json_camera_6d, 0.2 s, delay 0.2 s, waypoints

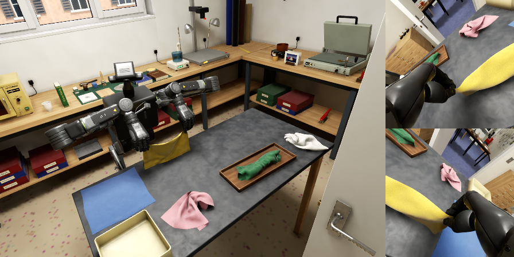R -230 95 1126, 8 83 55, 58 41 -70, 0, tips 16 40 125, 21 52 126, 3 48 126, -13 47 122, -27 48 109. L -40 7 1235, 8 84 54, -59 -40 70, 0, tips 15 -43 124, 21 -54 127, 5 -42 123, -13 -47 122, -28 -48 109. Base. Camera 823, -8 -84 -54
{"right": {"position": [-0.230, 0.095, 1.126], "rotation": [0.808, -0.373, 0.456, 0.584, 0.406, -0.703], "gripper": 0.000, "thumb": [0.016, 0.040, 0.125], "index": [0.021, 0.052, 0.126], "middle": [0.003, 0.048, 0.126], "ring": [-0.013, 0.047, 0.122], "little": [-0.027, 0.048, 0.109]}, "left": {"position": [-0.040, 0.007, 1.235], "rotation": [-0.802, 0.376, -0.463, -0.592, -0.401, 0.699], "gripper": 0.000, "thumb": [0.015, -0.043, 0.124], "index": [0.021, -0.054, 0.127], "middle": [0.005, -0.042, 0.123], "ring": [-0.013, -0.047, 0.122], "little": [-0.028, -0.048, 0.109]}, "base": [0.000, 0.000, 0.000]}

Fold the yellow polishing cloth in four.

{"right": {"position": [-0.214, 0.126, 1.122], "rotation": [0.805, -0.377, 0.458, 0.588, 0.404, -0.701], "gripper": 0.000, "thumb": [0.020, 0.076, 0.105], "index": [0.019, 0.028, 0.115], "middle": [0.005, 0.037, 0.119], "ring": [-0.013, 0.048, 0.122], "little": [-0.027, 0.048, 0.109]}, "left": {"position": [-0.023, 0.038, 1.231], "rotation": [-0.803, 0.376, -0.463, -0.592, -0.403, 0.698], "gripper": 0.000, "thumb": [0.020, -0.077, 0.105], "index": [0.019, -0.031, 0.116], "middle": [0.005, -0.036, 0.120], "ring": [-0.012, -0.046, 0.122], "little": [-0.027, -0.048, 0.109]}, "base": [0.000, 0.000, 0.000]}
